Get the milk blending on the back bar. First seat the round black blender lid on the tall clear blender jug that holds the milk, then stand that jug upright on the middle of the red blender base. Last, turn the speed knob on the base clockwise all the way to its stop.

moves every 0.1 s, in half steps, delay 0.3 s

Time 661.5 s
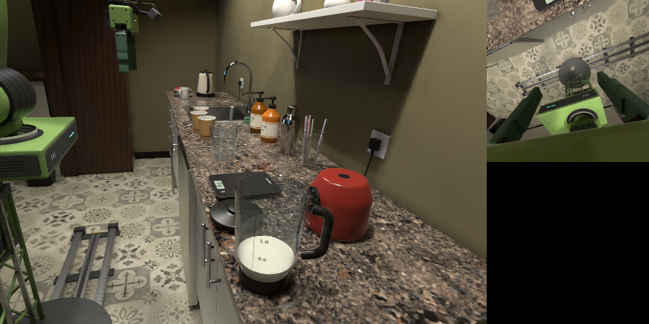C521 R423517454500600500516500401104e351364443

hold
B500498500
B500493502
B500486504
B500478505
B500471507
B500464509
B499459510
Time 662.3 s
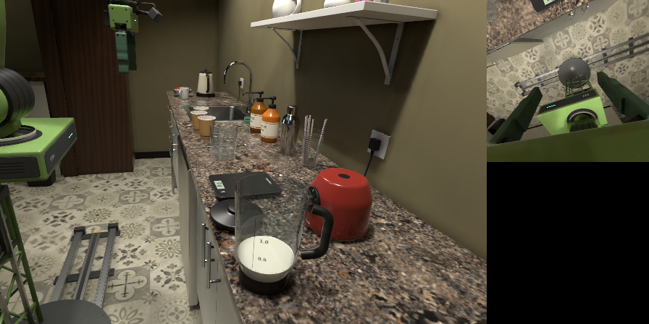C521 R424517450500600500517500401104e352364440

B499453511
B499448513
B497444514
B497440515
B497437516
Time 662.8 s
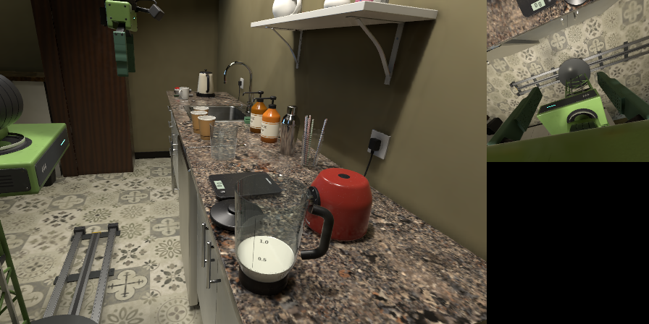C521 R430517433500600500520500402104e357364421

B495435516
B494434516
B493433516
B493433517
B492433517
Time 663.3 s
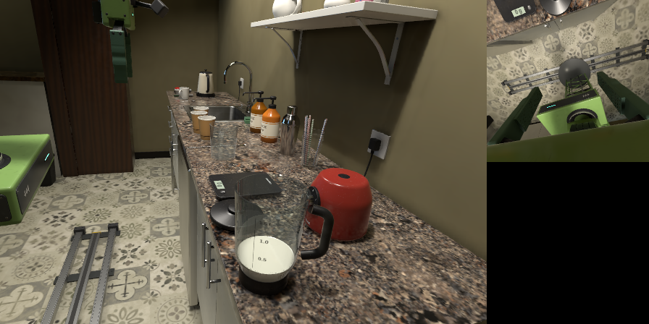C521 R437517409499600500526500403104e366364391

B491435516
B491438515
B490442515
B490445514
B491450512
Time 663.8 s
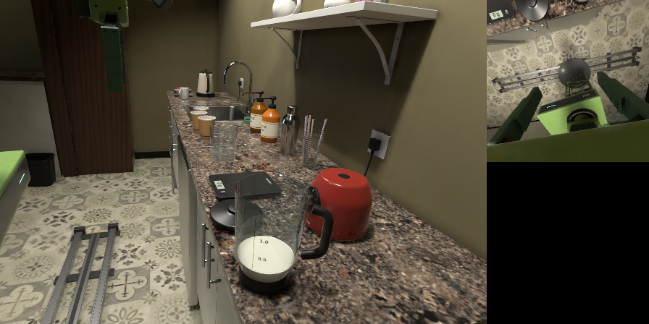C521 R446517379500600500532500405104e376364357

B492455511
B492461510
B492466509
B494473507
B496480505
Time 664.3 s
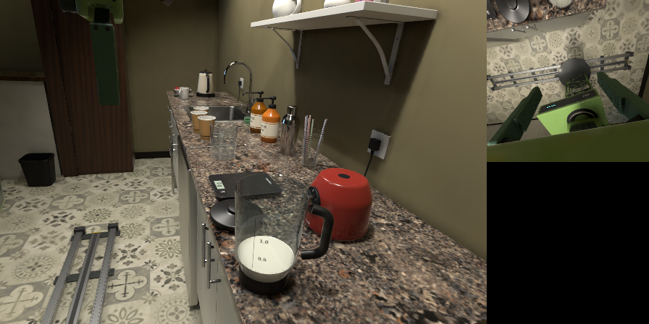C521 R453517354500600500537500407104e384364330

B497487503
B498493502
hold
hold
hold
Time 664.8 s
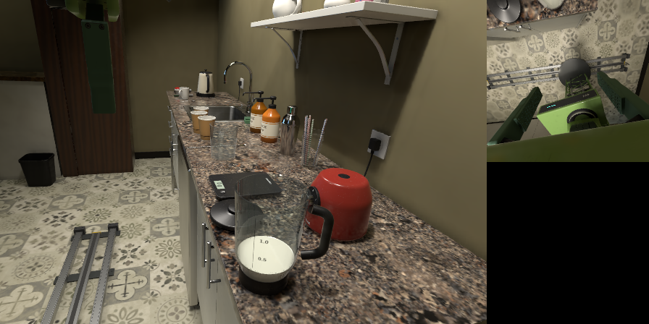C521 R455517344500600500539500408104e387364317

hold
hold
R515506515500498498500
R532512535503494495500
R553522562504490491500
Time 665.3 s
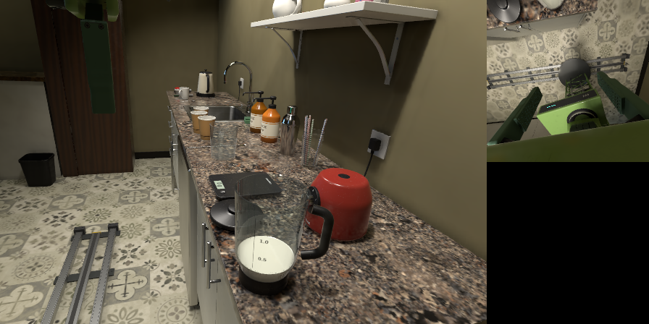C521 R455517344500600500539500408104e387364316

R563528580506486489500
R570534596507484487500
R570538604507484485500
R562542613509484486500
R556546614511484486500
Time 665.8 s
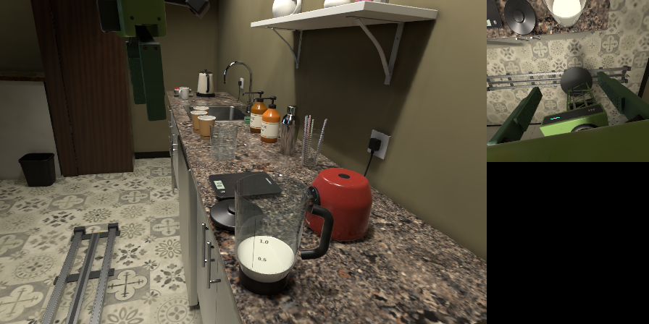C521 R467522359506600503547500412104e400366323

R552552613511484486500
R545560609511486488500
R542570605511488488500
R539582596509488487492
R532592582508490489500
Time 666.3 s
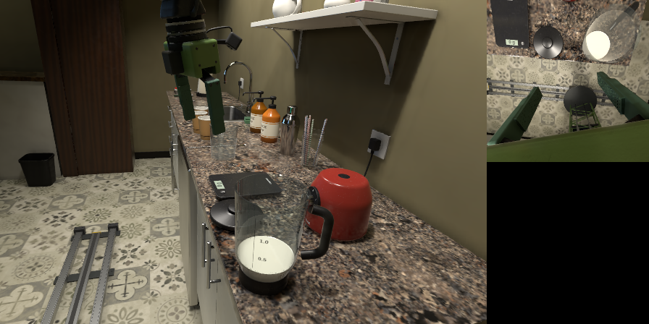C521 R482533386516598511558500418104e422373344

R528598571508494491486
R526604554508496491500
R522608541507496493496
R519606528505498495500
R515598515505500495500
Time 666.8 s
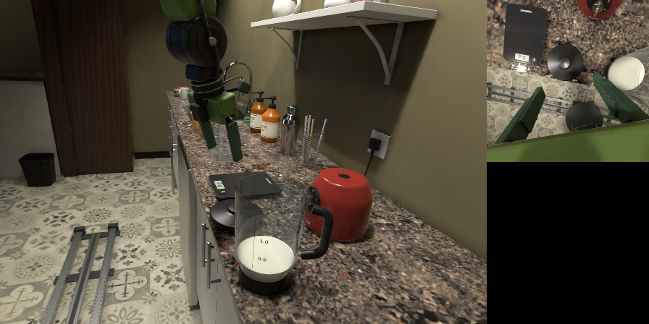C521 R492559411524595521565500424088e445388370

R509578508503500495500
R505556503503500496500
R502534500
R502520500
R500514500
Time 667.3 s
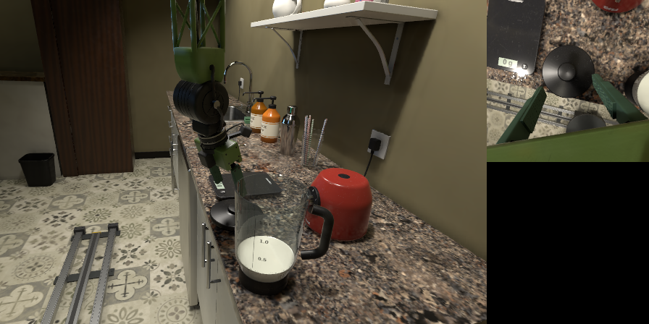C521 R496584417528593525566500425085e465410390

R500510500
hold
R500502500
R500500500500500498500
hold
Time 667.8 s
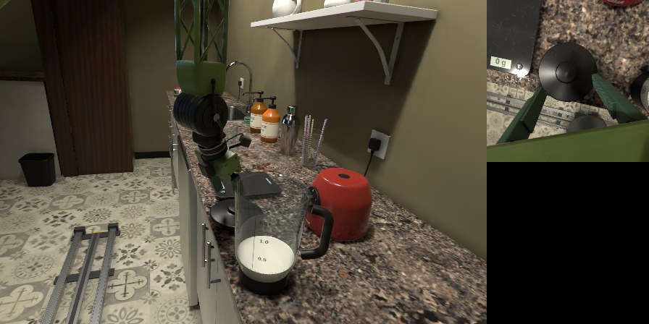C521 R496589417529592525566500425085e470415394

hold
R512512511
R524528523500500500482
R530544531
R529548528500500500478
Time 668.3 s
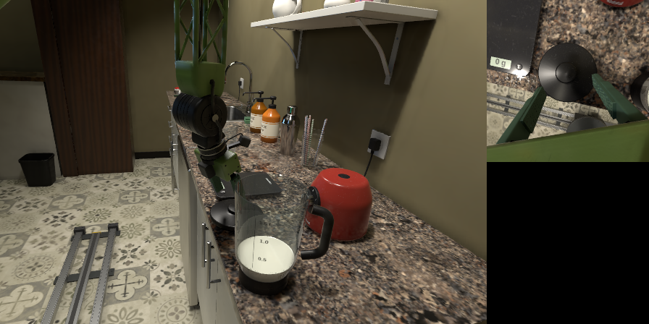C521 R497589418529592526566500425085e470416394

R519542518
R509530508
R502518502
R502510500502500500460
R500504500500500500460
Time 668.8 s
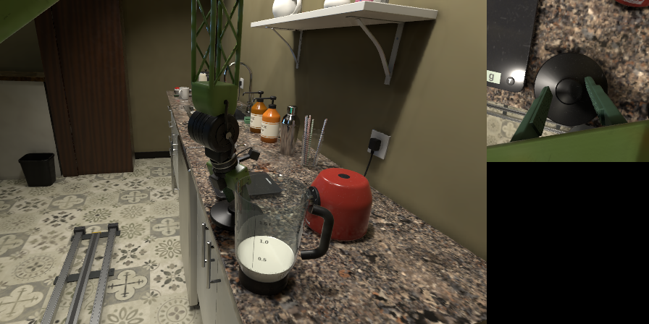C521 R503600424529592525566500425060e477426401

R500500500500500500460
R500500500500500500490
R500498498500500500490
R500480500500500500490
R500456500
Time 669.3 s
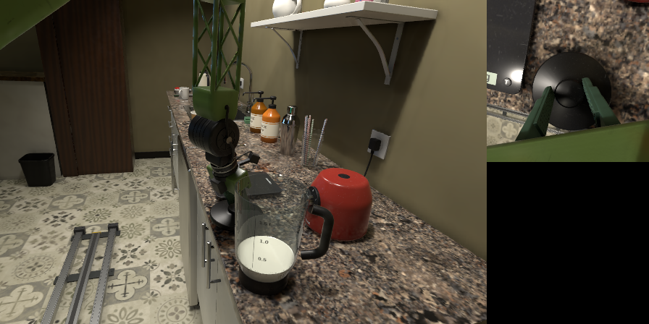C521 R503602424529592526566500425051e478429402

R502424492
R503400486500502500500
R504382482
R506376483500502500500
R508376479500504500500
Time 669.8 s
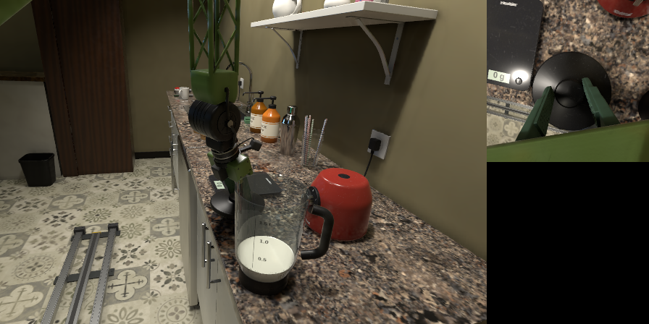C521 R504590423529592526566500425050e473420397

R508380471500506500500
R512388453500508500500
R520400433500512500500
R529428410500516500500
R533458390500518500500
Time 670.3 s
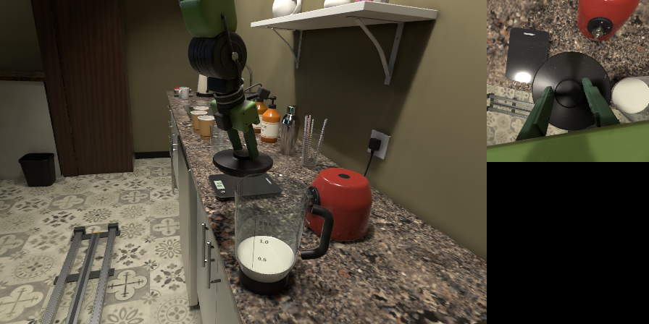C521 R505560418530592525564500423050e453394375

R537486379500520500500
R538502377500522500500
R533512390500520502500
R527518410500518502500
R519518439500512500500
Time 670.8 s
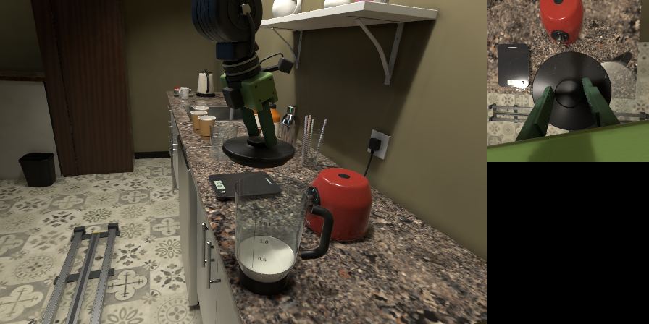C521 R513544389534592520549500413050e445383352

R512514462498506500500
R506508479498504500500
R504506489
hold
hold
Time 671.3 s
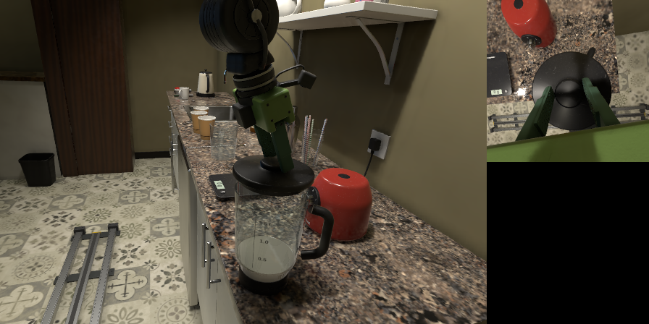C521 R518547372536592515539500408050e451384344

hold
hold
R500510500
R500520502
R500522502
R500520500
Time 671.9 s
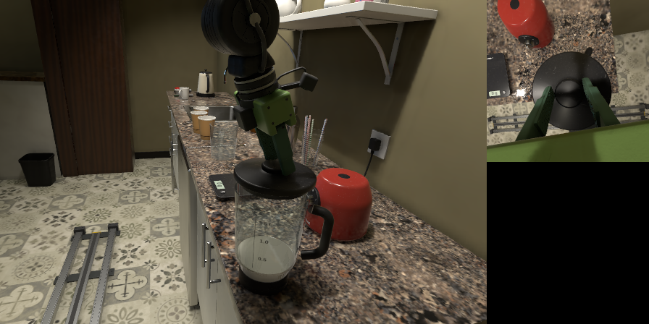C521 R519548371536592515538500408050e452384343

R498520500
R500520500
R500512500
hold
hold
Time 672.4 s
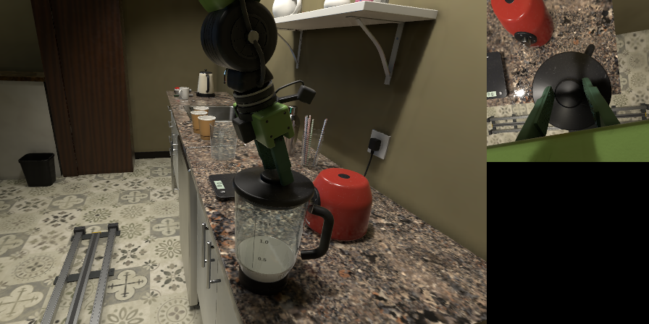C521 R519553371536592515538500408050e458387346

R500504500
R500500500500500500515
R500496500
R500488500
R498464498500498500500
